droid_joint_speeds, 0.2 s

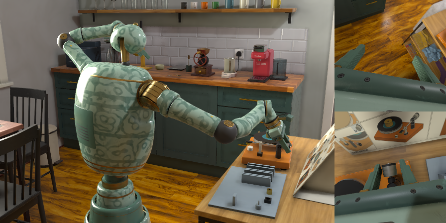R joints 51 59 -35 85 68 -96 -75, 582 -541 99, 39 -38 -84, -85 -50 -17, 41. L joints 36 125 8 126 -77 68 5, 411 320 442, 66 -16 -73, -24 -97 0, 110. Torso joints 281. Base. Camera -807 -1450 724, 59 76 -28, 79 -62 -1

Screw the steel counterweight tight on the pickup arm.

[-1.26, 0.69, 0.62, 0.52, -0.47, 2.45, 0.23, 0.62, -0.01, 0.00, 0.00, -0.01, 0.00, 0.00, 0.00, 0.00, 0.000, 0.000, 0.000, 0.00]
